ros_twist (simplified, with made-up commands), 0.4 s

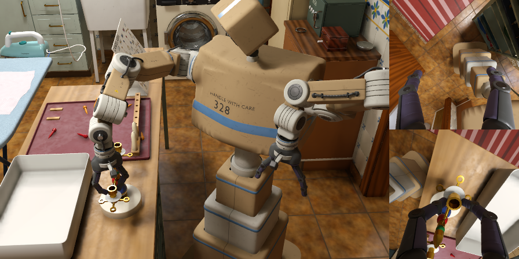R 503 -234 983, -1 0 -100, 83 -56 -1, 25, tips 0 -21 146, 0 21 146. L 260 229 1040, 0 0 -100, 0 -100 0, 126, tips 0 75 146, 0 -74 147. Base. Camera 1163 508 1894, -68 -44 -58, -53 85 -1

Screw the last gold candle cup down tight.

right_twist: {linear: {x: -0.002, y: 0.001, z: -0.001}, angular: {x: 0.00, y: 0.00, z: 0.00}}
right_gripper: {position: 0.033}
right_thumb: {thumb_x: 0.000, thumb_y: -0.017, thumb_z: 0.003}
right_index: {index_x: 0.000, index_y: 0.022, index_z: 0.003}
left_twist: {linear: {x: 0.000, y: 0.000, z: 0.000}, angular: {x: 0.00, y: 0.00, z: 0.00}}
left_gripper: {position: 0.126}
left_thumb: {thumb_x: 0.000, thumb_y: 0.000, thumb_z: 0.000}
left_index: {index_x: 0.000, index_y: 0.000, index_z: 0.000}
cmd_vel: {linear: {x: 0.000, y: 0.000}, angular: {z: 0.000}}
